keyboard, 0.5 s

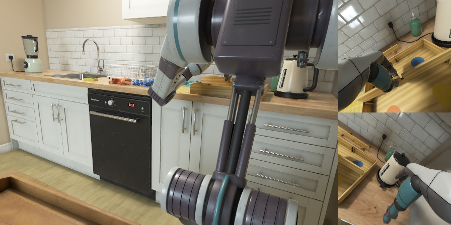R 654 24 1104, 0 100 0, 48 0 88, 119, tips 21 -14 152, 30 130 154, 6 130 155. L 359 123 1352, 5 100 -3, -48 0 -88, 2, tips 22 -46 153, 30 -68 154, 7 -69 154. Base. Camera 1128, 1 25 97, 100 -3 0

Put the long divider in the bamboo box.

L> a1 f3 s1 x2
